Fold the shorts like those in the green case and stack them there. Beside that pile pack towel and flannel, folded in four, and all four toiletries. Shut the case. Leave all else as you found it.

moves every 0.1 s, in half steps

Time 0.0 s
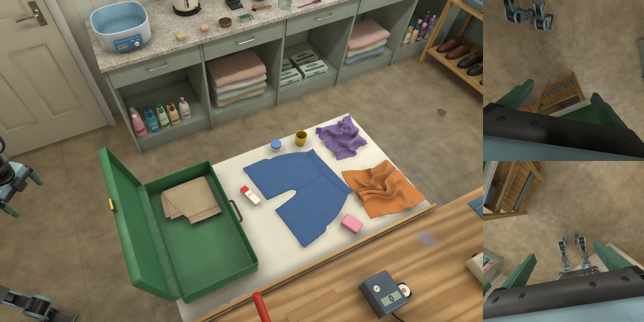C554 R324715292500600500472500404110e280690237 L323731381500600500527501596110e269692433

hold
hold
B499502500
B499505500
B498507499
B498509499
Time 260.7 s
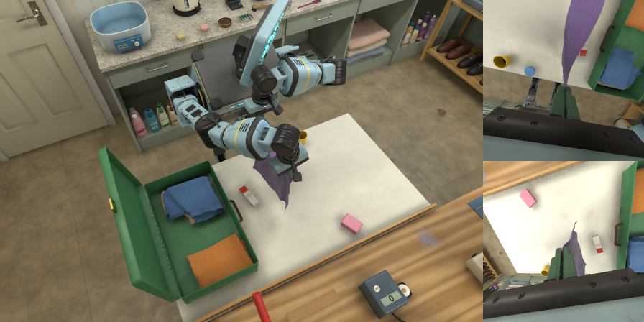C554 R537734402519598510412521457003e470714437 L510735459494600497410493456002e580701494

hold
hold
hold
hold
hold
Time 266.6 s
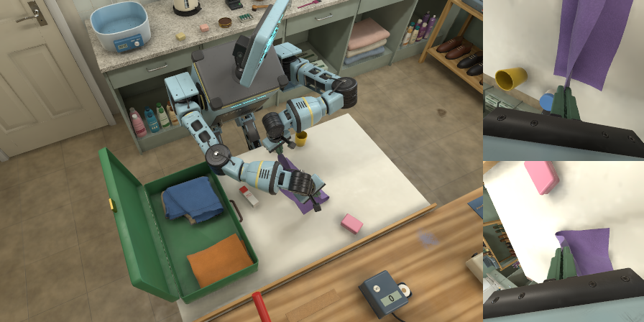C554 R568790415544585528428552454003e474750432 L534791469519597512418523448002e595725492

R486528492498496504500 L478528488498496502500
R486528492496496504500 L476528486498494504500
R484528490496496506500 L474528488
R482528490496496506500 L474528488498496502500
R482528492496494504500 L474528486498496502500
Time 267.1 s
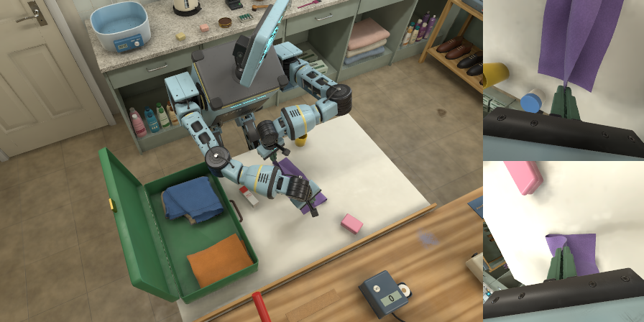C554 R564798413539588527428547450003e474753431 L527798466516598511420520444002e590730487

R482528490498496504500 L474528486498496504500
R480528490498496506500 L472526484496496504500
R480524490496496504500 L474524486
R488514494496498502500 L484516492498498500500
hold
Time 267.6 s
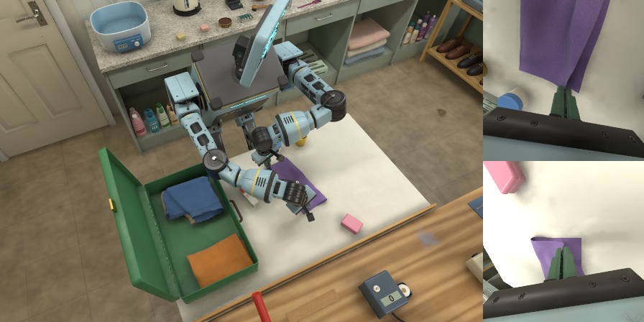C554 R560804410535590526428544447003e471755430 L521804463514598510421517442002e585734483

hold
hold
R500500500
R500504498500500502500 L498502500
R498510498498500504500 L498508498
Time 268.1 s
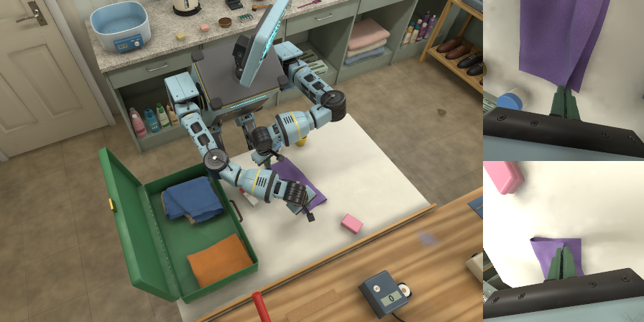C554 R560804410535590526427543447003e472755431 L521804463514598510421517442002e585734483

R498514498494500506500 L496514498
R496514496494500508500 L496516498
R496510496496500506500 L498512498
R498506500498500504500
hold
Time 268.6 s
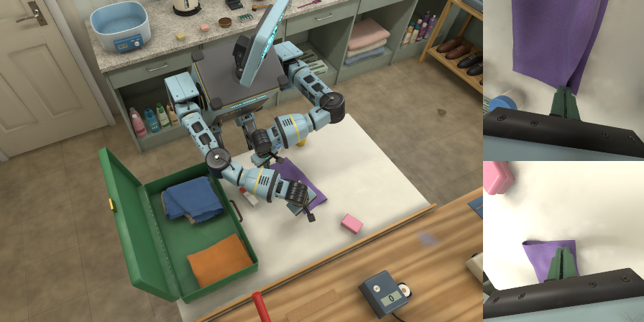C554 R559807410530593522425537445003e473755431 L520807462514598510421517442002e584736483

hold
hold
R498496498500500500518 L496498498500500500518
R496494496500500500524 L494496496500500500524
R494492494 L492496494
R494494494500498500509 L494496494500500500510
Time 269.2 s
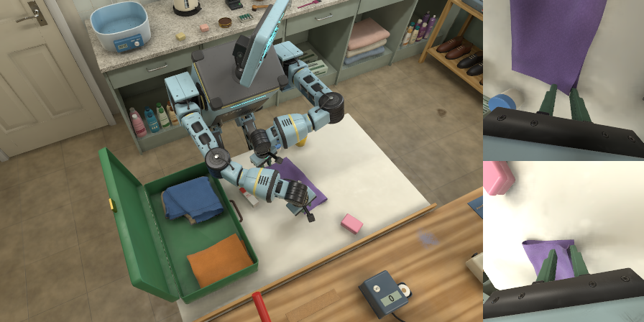C554 R558806409530593522425537445027e473755431 L519807462514598510421517442026e583736482

R494494496 L494496496
R494494496 L494496496
hold
R498494498 L500494498
R496476498 L502476500e504480504
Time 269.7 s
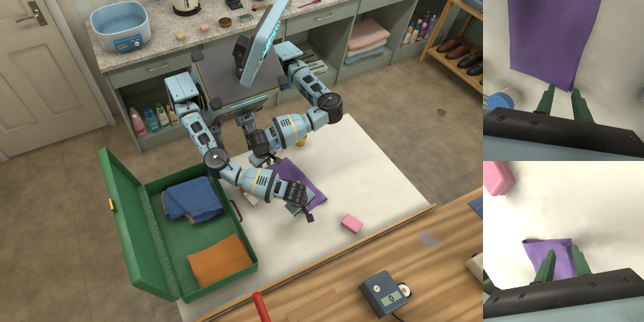C554 R557805408530593523426537445032e472754431 L518806461514598510421517442032e582736482

R492454496e496490496 L504454502e506468508
R484444492e484472492 L508444504e514466510
R478444486 L514442504e516470514
R472442480 L520442504e522470518
R468446480 L522446504e522474518
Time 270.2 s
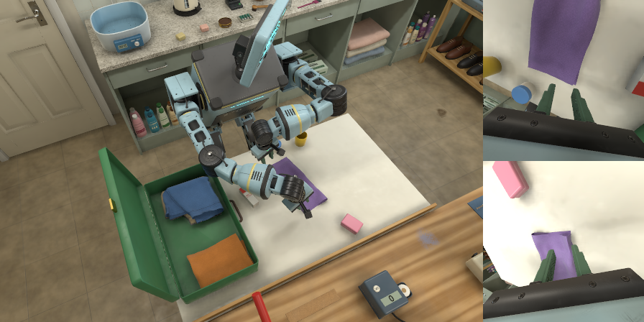C554 R553792406530593522426537445032e468747428 L521793461514599510421517441032e585727485

R478466486 L514468504e512480512
L504490502
R500502500500500500500
hold
hold
